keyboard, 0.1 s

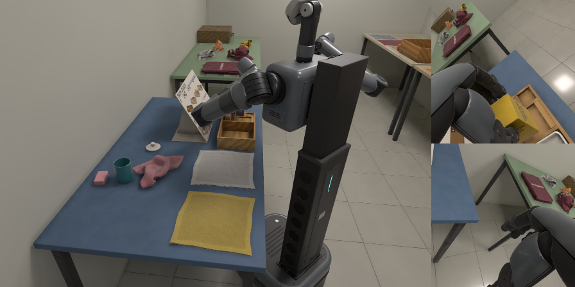R 511 524 1667, 0 100 0, -63 0 78, 96, tips 17 -13 122, 29 106 123, 6 107 125, -18 107 121. L 178 603 1491, 0 100 0, -15 0 -99, 38, tips 17 -19 123, 26 -73 125, 6 -73 124, -13 -42 57. Base. Camera 789, 0 52 85, 100 1 0

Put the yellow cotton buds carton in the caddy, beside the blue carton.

L> d5 f4 w16 x15
